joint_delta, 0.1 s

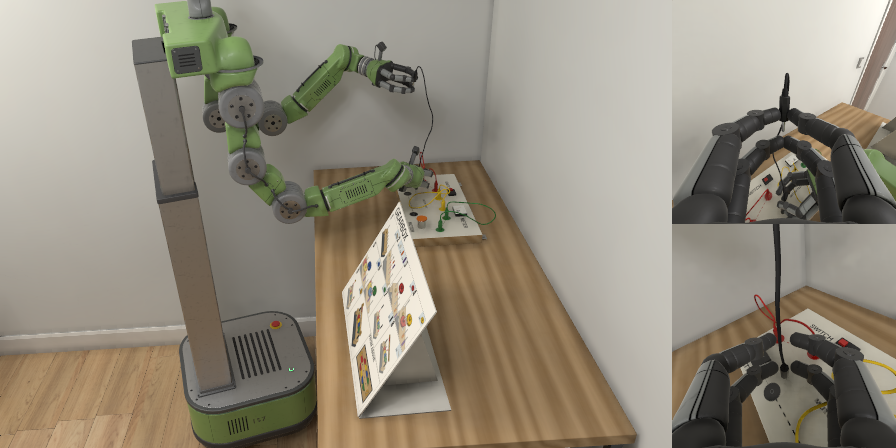R joints 7 -2 25 81 76 -77 63, 635 -79 99, 62 66 -41, 67 -73 -16, 14, tips 18 -15 144, 18 14 144, -18 15 143, -18 -15 143. L joints -5 -9 75 65 77 -81 74, 618 -44 392, 56 -81 -17, -82 -57 0, 6, tips 18 11 147, 18 -11 146, -18 -6 146, -18 5 146. Torso joints 682. Base. Camera -102 -1689 980, 23 83 -51, 95 -30 -5

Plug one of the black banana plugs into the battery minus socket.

R499501500500499501500514t500494503i500508503m500507503r500492504 L500500500500500500500494t500489495i499515493m500515492r500484492 B500500500
